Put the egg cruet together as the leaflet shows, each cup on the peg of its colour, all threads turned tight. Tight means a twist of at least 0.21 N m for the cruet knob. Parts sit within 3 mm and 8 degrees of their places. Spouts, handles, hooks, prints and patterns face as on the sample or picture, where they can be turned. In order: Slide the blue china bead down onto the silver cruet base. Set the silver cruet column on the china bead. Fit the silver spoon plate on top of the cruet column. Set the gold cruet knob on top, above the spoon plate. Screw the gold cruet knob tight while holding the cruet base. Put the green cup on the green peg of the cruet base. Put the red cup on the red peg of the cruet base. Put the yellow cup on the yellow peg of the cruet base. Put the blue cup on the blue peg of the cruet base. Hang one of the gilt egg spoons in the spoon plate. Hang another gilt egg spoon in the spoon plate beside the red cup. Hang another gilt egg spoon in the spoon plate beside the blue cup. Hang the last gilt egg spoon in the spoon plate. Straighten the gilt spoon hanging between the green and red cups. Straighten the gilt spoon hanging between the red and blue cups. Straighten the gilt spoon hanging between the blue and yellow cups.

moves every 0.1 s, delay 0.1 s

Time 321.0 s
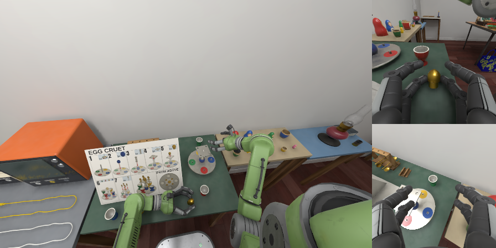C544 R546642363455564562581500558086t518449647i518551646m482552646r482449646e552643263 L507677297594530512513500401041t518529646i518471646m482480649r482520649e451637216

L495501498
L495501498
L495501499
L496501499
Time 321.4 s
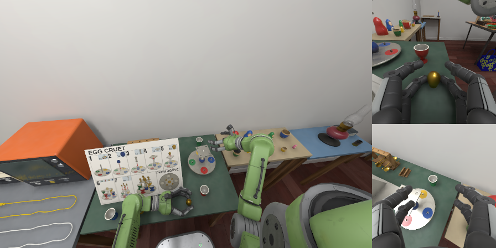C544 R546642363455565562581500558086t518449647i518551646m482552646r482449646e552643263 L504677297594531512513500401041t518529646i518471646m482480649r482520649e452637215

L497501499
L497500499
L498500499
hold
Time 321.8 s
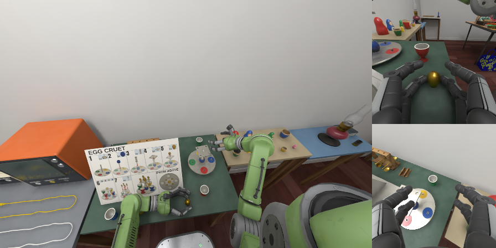C544 R546642363455564562581500558086t518449647i518551646m482552646r482449646e552643263 L503677297594531512513500401041t518529646i518471646m482480649r482520649e452637216

hold
Lm500506499r500494499
Lm500501500r500500501
Lt500501500i500499500m500499500r500501500
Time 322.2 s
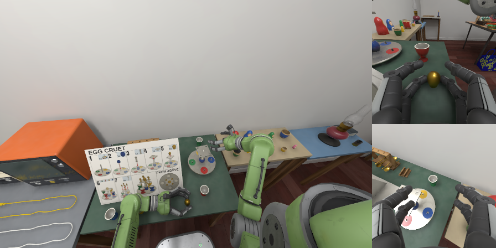C544 R546642363455564562581500558086t518449647i518551646m482552646r482449646e552643263 L503677297594531512513500401041t518529646i518471646m482480650r482520650e453637216

Lt500502500i500498500m500498499r500502499
Lt500503500i500497500m500498499r500502499
L500498499t500504500i500496500m500497499r500503499
L500489499m500496500r500504500
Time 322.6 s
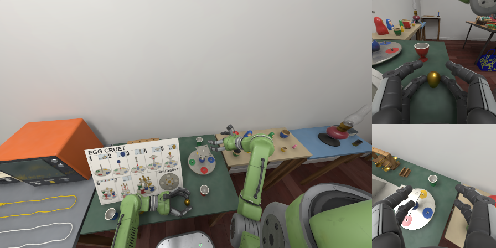C544 R546642363455564562581500558086t518449647i518551646m482552646r482449646e552643263 L503677296594531512513500401046t518531646i518469646m482478649r482522649e453637215

L500479499t500501500i500499500m500495499r500505498
L500471500t500498500i500502500m500493498r500507498e500497495
Re500501501 L500471500500500501500t500496500i500503500m500495498r500505498e500502495
Re500499500 L501480500499500508500i500503500m500498499r500503499e498503496
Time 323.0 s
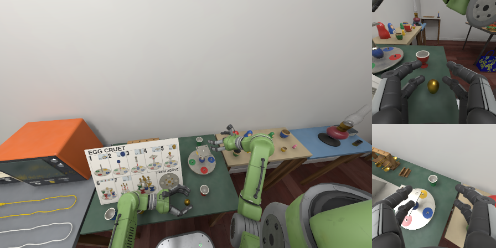C544 R546641363455564562581500558086t518449647i518551646m482552646r482449646e552642263 L503668297594531512513500401048t518532646i518468646m482472647r482528647e453635214

Re500497499 L501491499498501516500e494502498
Re500497499 L502496499497501523500e490501502
L502497499496500527500i500501500e487498507
L502497500496500530500e486500515
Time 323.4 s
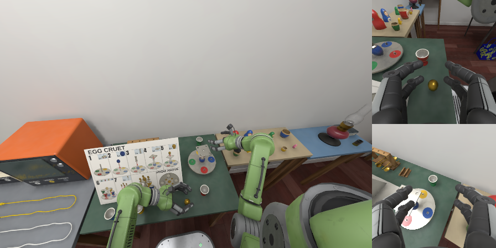C544 R546641363455565562581500558086t518449647i518551646m482552646r482449646e552641263 L503664296583555510512500401043t518529646i518470646m482471647r482529647e450635213

L502497500497500530500
L502497500497500530500
L502498500496500531500
L503498500496500530500r500499500e508488538
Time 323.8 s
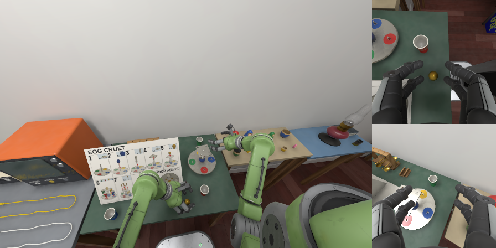C544 R546641363455565562581500558086t518449647i518551646m482552646r482449646e552641263 L503664296551586506512500401042t518529646i518471646m482471647r482530647e446634221

Re500502500 L503498500496500528500
L503499500497500525500
L502500499498500521500
L501500499498500515500
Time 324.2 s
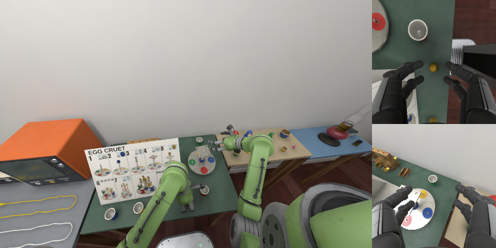C544 R546642363455565562581500558086t518449647i518551646m482552646r482449646e552643263 L504665297514599502512500401042t518529646i518471646m482471647r482529647e450629236

L501500498499500509500
L500500498499500505500
L499500499500500503500
L500499499500500502500
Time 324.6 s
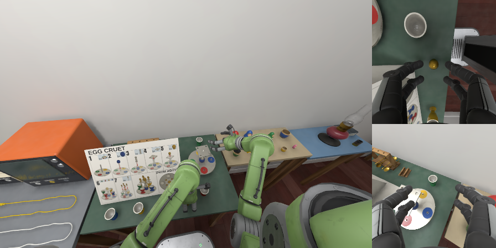C544 R546642363455565562581500558086t518449647i518551646m482552646r482449646e552642263 L503665296501600500512500401042t518529646i518471646m482471647r482529647e454625240

hold
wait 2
L499500499
hold
L499500499
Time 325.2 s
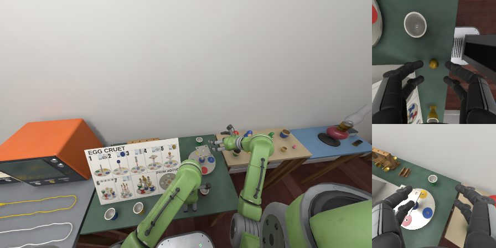C544 R546642363455565562581500558086t518449647i518551646m482552646r482449646e552642263 L504665296500600500512500401042t518529646i518471646m482471647r482529647e455624241

hold
L499500499
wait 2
L499509499t500498500i500502500m500503500r500497500
L499518499t500496500i500505500m500506500r500495500
L498523499t500496500r500495500
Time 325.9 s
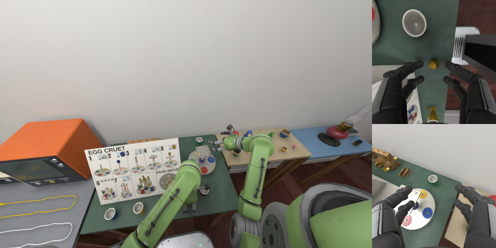C544 R546642363455565562581500558086t518449647i518551646m482552646r482449646e552642263 L503668296500600500512500401040t518528646i518472646m482472647r482527647e455625241

L498523499t500496500i500505500m500505500r500495500
Re500499500 L498519499t500498500i500501500m500501500r500499500e498514498
L499514499t500493499i500510498m500511497r500489497
L499509500t500499500i500502500m500501500r500499500
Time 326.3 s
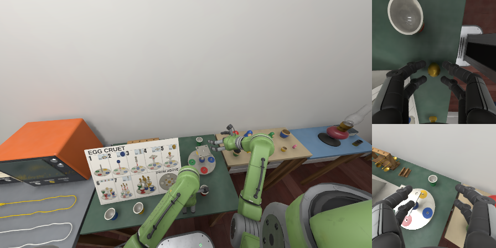C544 R546641363455565562581500558086t518449647i518551646m482552646r482449646e552642263 L503677296500600500512500401031t518524646i518476646m482477647r482523647e454630239

L499505499t500495499i500508498m500509498r500492498
L500502499t500501501i500498501m500496501r500504501
Lm500497501r500503501
hold
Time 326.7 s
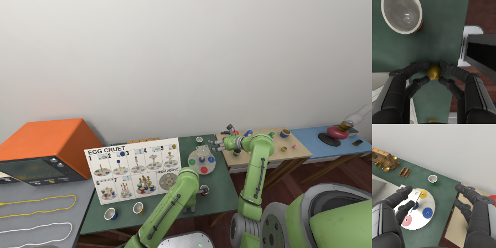C544 R546641363455565562581500558086t518449647i518551646m482552646r482449646e552642263 L503679297500600500512500401023t518520646i518481646m482482646r482518646e453632239

hold
Lt500495500i500504500m500505500r500495500
Lr500495500
Lt500494500i500505500m500506500r500495500
Lt500495500i500505500m500505500r500495500
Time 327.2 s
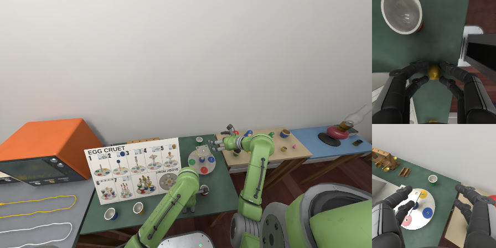C544 R546641363455565562581500558086t518449647i518551646m482552646r482449646e552642263 L503679297500600500512500401020t518518647i518482646m482482647r482518647e453632239

Lt500495500i500504500m500505500r500495500
Lt500495500i500505500m500505500r500495500
Lt500495500i500505500m500505500r500495500
Lt500495500i500505500m500506500r500499500
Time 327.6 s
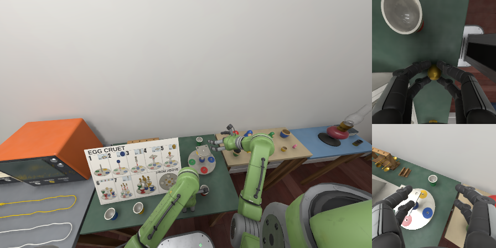C544 R546641363455565562581500558086t518449647i518551646m482552646r482449646e552642263 L503679297500600500512500401009t518512647i518487646m482488647r482513647e453632239

Lt500494500i500505500m500506500
Li500505500m500507499
Lt500497498i500503498m500505497r500495498
Lt500493496i500509496m500511495r500489496
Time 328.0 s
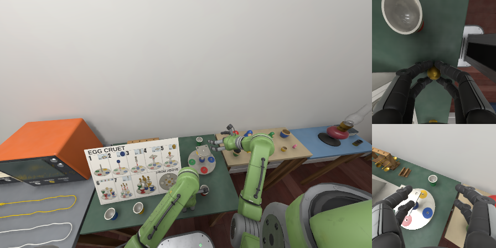C544 R546641363455565562581500558086t518449647i518551646m482552646r482449646e552642263 L503679297500600500512500401002t519508648i518490647m482491648r482512647e454632239

Lt499489494i500515493m500516492r500483493
Lt499488494i500516492m500517491r500483492
Lt499488494i500516492
Lm500516492r500485493
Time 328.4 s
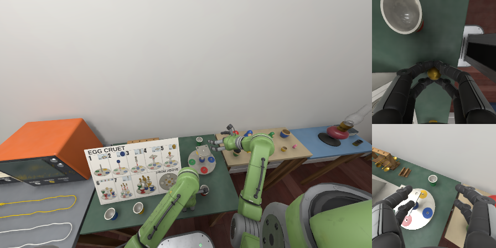C544 R546641363455565562581500558086t518449647i518551646m482552646r482449646e552642263 L503679297500600500512500401000t519506646i518493646m482494646r482508646e453632239

Lt499489495
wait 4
L500498499
hold
hold
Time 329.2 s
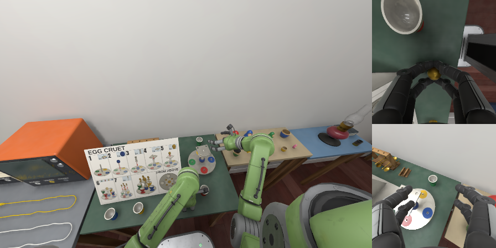C544 R546641363455565562581500558086t518449647i518551646m482552646r482449646e552642263 L503679297500600500512500401000t519506646i518493646m482494646r482508645e454632239

hold
R504505491501496501500t500508500i500494500m500494500r500506500 L500488499
R509510484502490503500t500514500i500489500m500489500r500511500 L501477501500499500500
R512517479503484506500i500488500m500488500r500512500 L504470508500496500500
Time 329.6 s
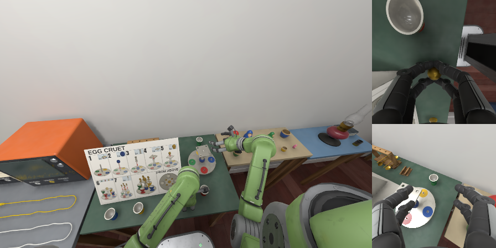C544 R547643361452563561579500562079t518453647i518548646m482549646r482451646e552642262 L503675297500600500512500401000t519506646i518493646m482495646r482508645e454631239

R512522479505479508500t500506500i500489500m500488500r500512500 L508468518500493500500
R509526483506477509500t500503500i500495500m500495500r500505500 L512469530500488500500
R505527488507478509500t500499500i500499500m500499500r500501500 L515472538500483500500
R500528491507481508500t500508499i500490499m500490499r500510499 L517472541500478500500
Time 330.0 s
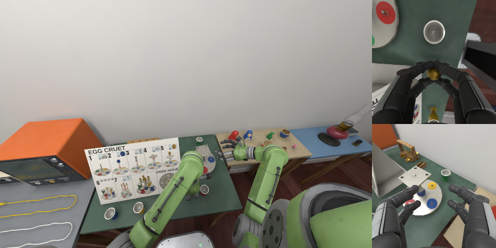C544 R551652353429552547557503582058t518463647i518537647m482537647r482463647e555643262 L507663306500600500525500403000t519506646i518493646m482495646r482508645e459623247

R497526493506484507500t500502500i500498500m500498500r500502500 L517471541501475500500e524476535
R495520495504489505500t500508499i500489499m500489499r500511499 L516470540501473500500e523476536
R496513497502494503500t500498500i500503500m500502500r500498500e504502505 L516470539501472499500
R497508498501497501500e502503503 L516471540501472499500
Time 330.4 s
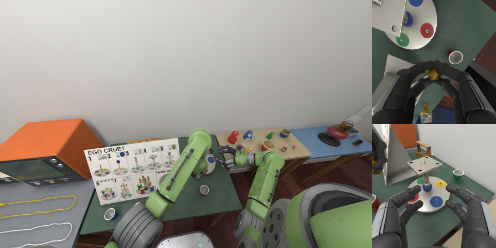C544 R549662350416542535539500592046t518469646i518530646m482530646r482470646e558644265 L514652324499600499559500419000t519506646i518493646m482495646r482508645e470612262

R498504498e501503502 L517473541501473500500
R498501498500499500500 L518475543502475500500
R499500499 L518481542502477500500
L516490538501482499500
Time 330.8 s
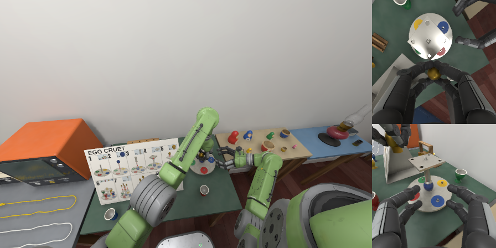C544 R549664350415541533537500593054t518465646i518535646m482534646r482466646e558645266 L521641342499600499585500447000t519506646i518493646m482495646r482508645e479599278

L513498531501487499500
L507506519502493499500
L503509509
L500509502
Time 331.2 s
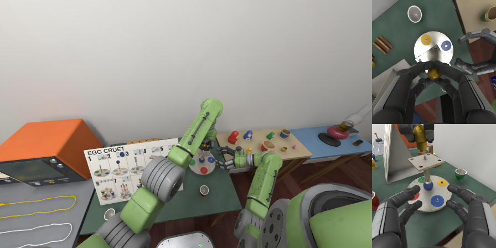C544 R548664350415541533536500593054t518465646i518535646m482534646r482466646e558645265 L526641353499600499592500461000t519506646i518493646m482495646r482508645e485592289

L500506499
hold
hold
hold
